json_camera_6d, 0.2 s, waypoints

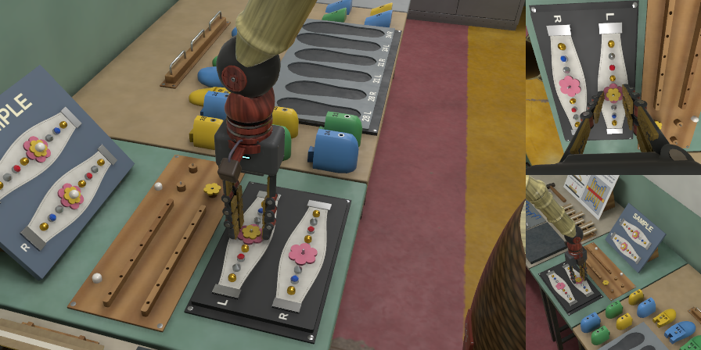R -18 78 895, 0 79 62, -96 -17 22, 38. Camera 651, 0 -79 -62
{"arm": {"position": [-0.018, 0.078, 0.895], "rotation": [-0.275, 0.592, -0.757, -0.961, -0.169, 0.217], "gripper": 0.038}}

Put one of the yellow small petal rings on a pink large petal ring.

{"arm": {"position": [-0.018, 0.076, 0.895], "rotation": [-0.275, 0.592, -0.757, -0.961, -0.169, 0.218], "gripper": 0.038}}
